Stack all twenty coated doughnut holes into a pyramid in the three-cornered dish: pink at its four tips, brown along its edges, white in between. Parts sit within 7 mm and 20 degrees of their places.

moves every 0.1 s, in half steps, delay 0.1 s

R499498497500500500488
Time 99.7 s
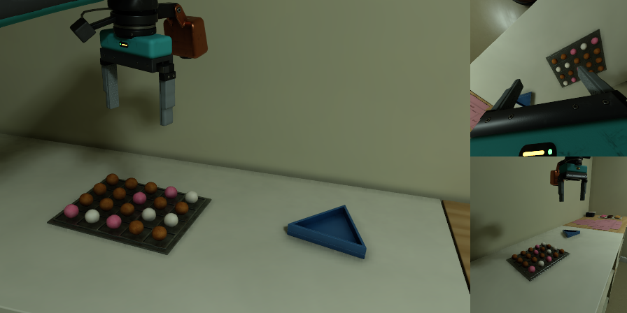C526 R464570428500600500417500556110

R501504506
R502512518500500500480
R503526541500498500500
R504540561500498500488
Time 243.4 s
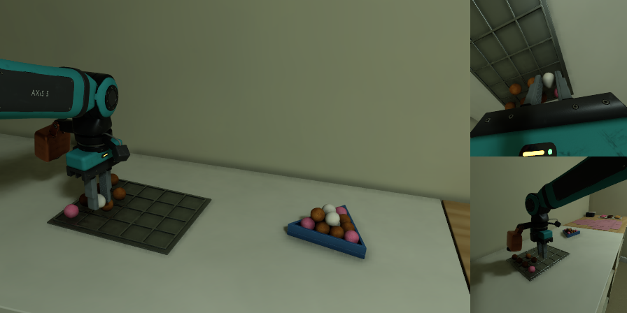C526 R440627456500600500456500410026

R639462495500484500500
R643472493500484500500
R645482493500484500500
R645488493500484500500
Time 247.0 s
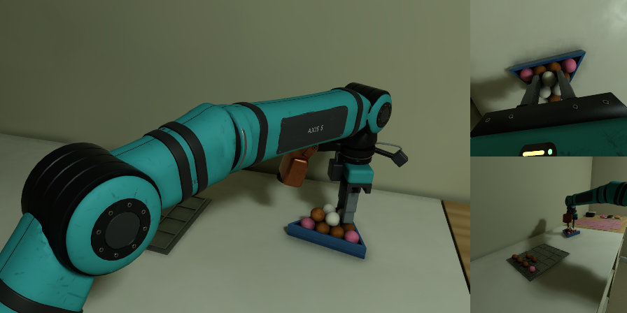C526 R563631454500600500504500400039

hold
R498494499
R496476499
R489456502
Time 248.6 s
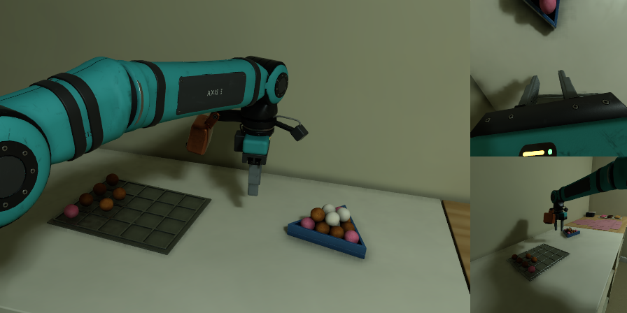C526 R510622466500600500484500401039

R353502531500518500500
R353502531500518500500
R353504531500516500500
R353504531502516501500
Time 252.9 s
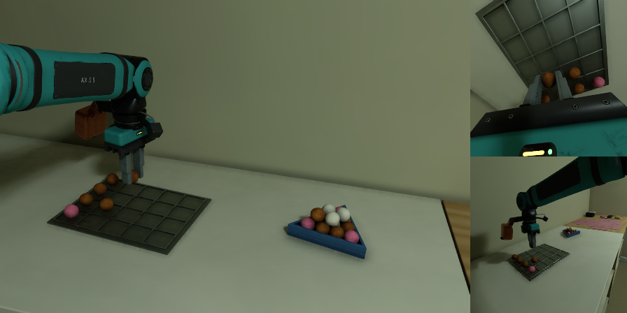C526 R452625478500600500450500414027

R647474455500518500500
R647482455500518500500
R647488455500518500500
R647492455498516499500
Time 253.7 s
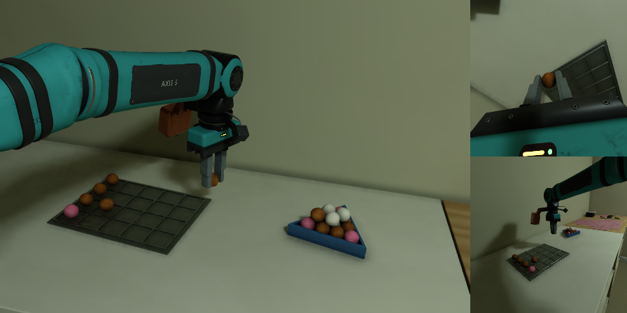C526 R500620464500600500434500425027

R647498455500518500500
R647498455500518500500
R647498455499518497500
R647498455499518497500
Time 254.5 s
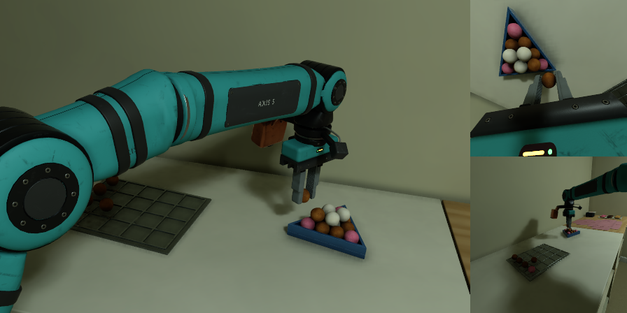C526 R546620451499600500421500439027

R595506470499516497500
R571508478499512497500
R541506487499508497500
hold
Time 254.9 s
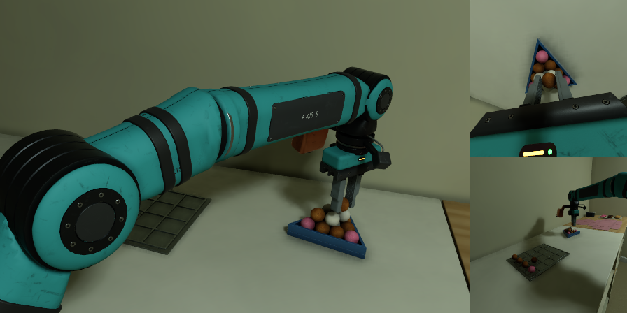C526 R561621447500600500416500445027

hold
hold
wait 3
R494496501
R493496503
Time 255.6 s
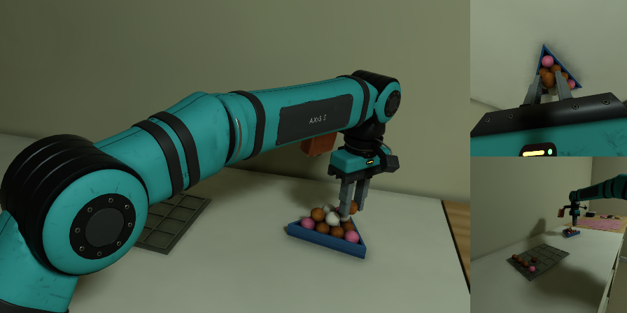C526 R563622446500600500416500446027

hold
hold
hold
hold
R497516498
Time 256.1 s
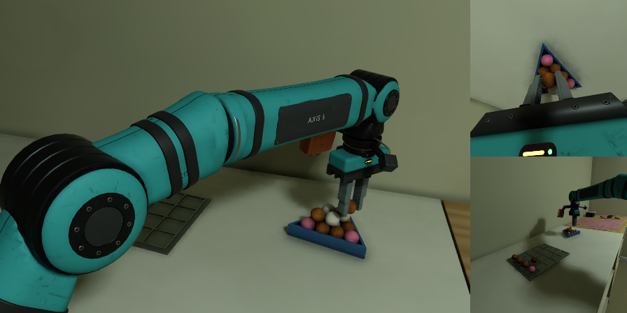C526 R563622447500600500416500446027

R497532498
R498544499
R498542499
R497532501
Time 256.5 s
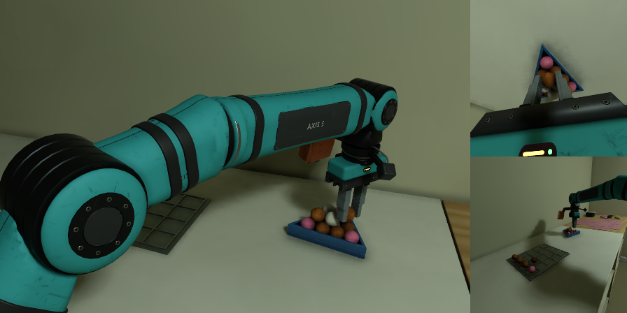C526 R563628447500600500416500446027

R497522501500500500512
R497510501
hold
hold
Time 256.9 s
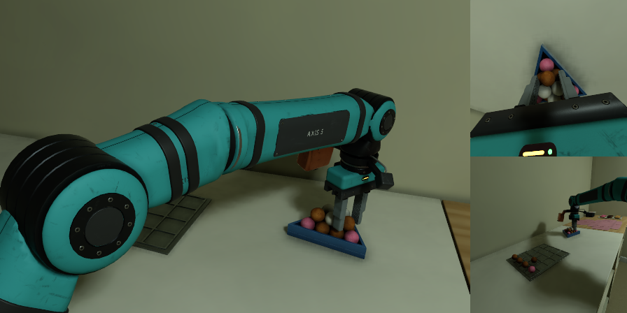C526 R563631447500600500416500446039

R497494498
R496474499
R487454501
R459444506500504500500
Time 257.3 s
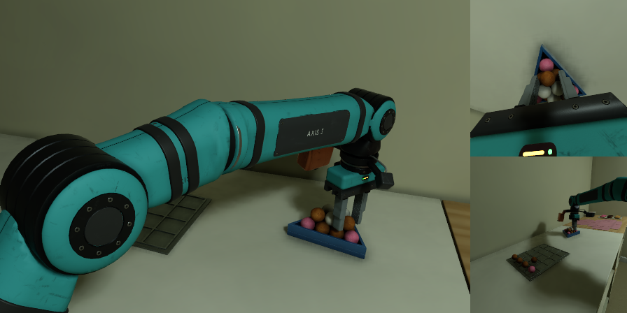C526 R562629447500600500416500446039

R425448514500506500500
R390464519500510500500
R367476525500514500500
R354488526500516500500
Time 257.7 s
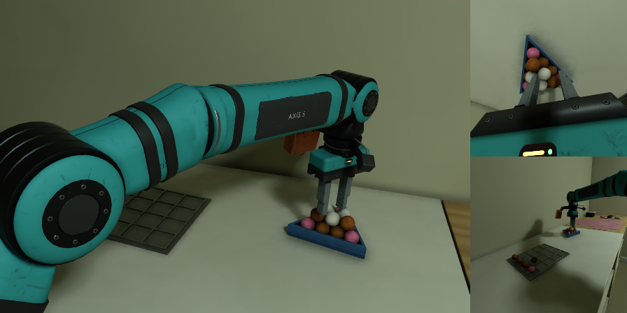C526 R549622449500600500413500450039

R348492527500518500500
R346496528500518500500
R346498528500518500500
R347498526502518501500
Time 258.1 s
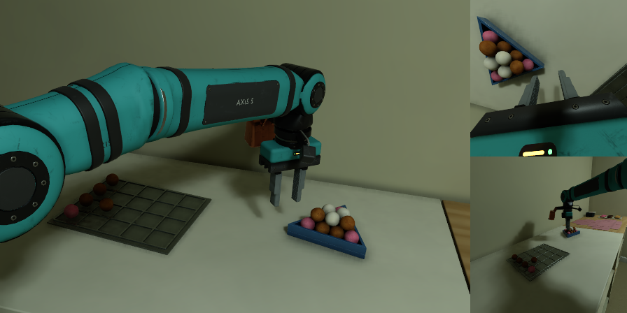C526 R525622454500600500409500459039

R347500526502518501500
R347500526502516501500
R347500526500516500500
R348500527500516500500
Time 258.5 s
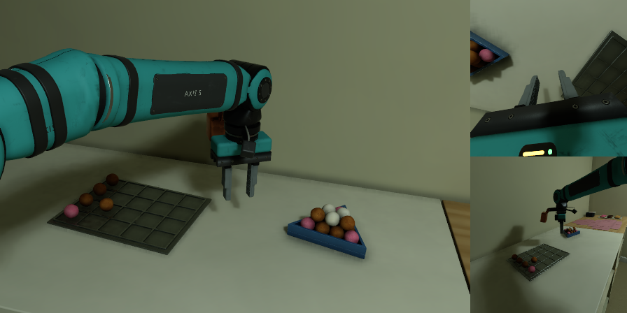C526 R502622458500600500405500467039

R348502527500518500500
R348504527502518501500
R348506527501518503500
R349506526501518503500
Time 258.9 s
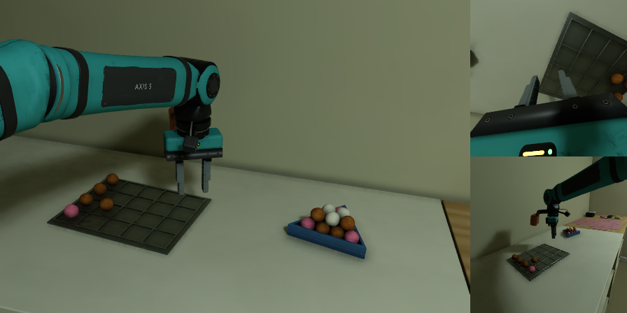C526 R478623462501600500403501477039

R349508526502518501500
R349512526500518500500
R349514526500516500500
R361518524500516500500
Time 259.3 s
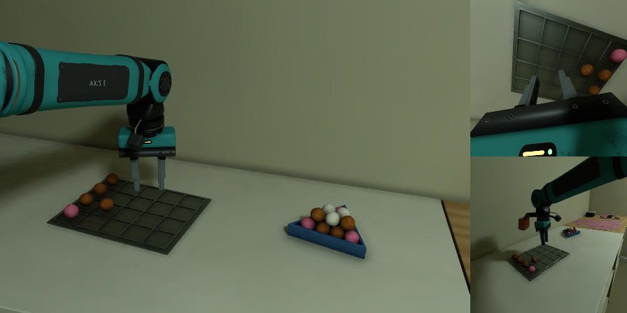C526 R455625466501600500401501486039

R377524520502516501500
R408526515502516501500
R436528509501514503500
R463520504
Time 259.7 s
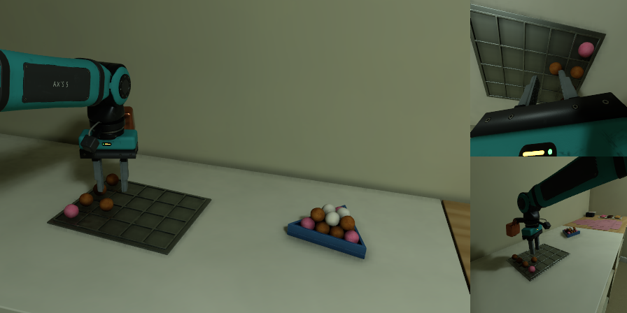C526 R438629469501600500400501494039

hold
hold
hold
hold
R501498498
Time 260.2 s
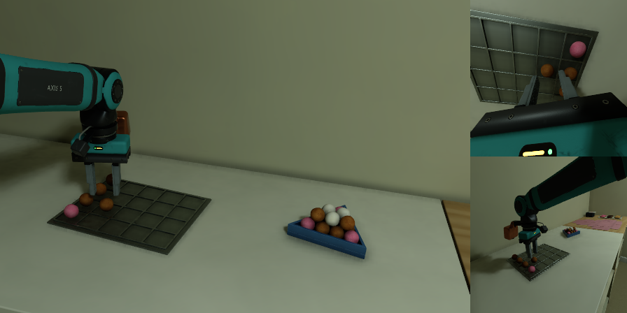C526 R436631469500600500400500496039

hold
R502498497
R505498496
hold
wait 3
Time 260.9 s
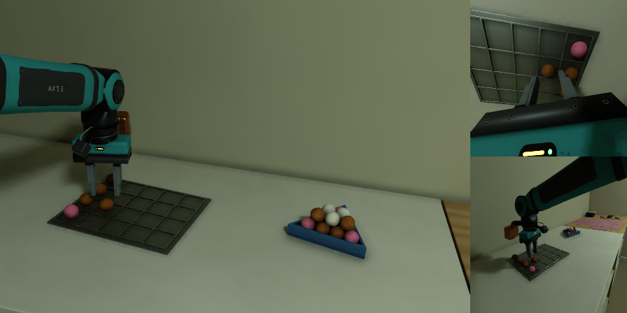C526 R436631469500600500400500496039

R499518497
R499538497
R499548497
R499544497
R499526497
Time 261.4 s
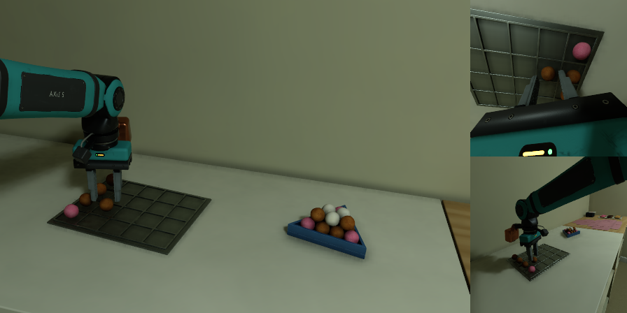C526 R436637469500600500400500496039

hold
hold
R501498498501500498497
R501496498501500498496
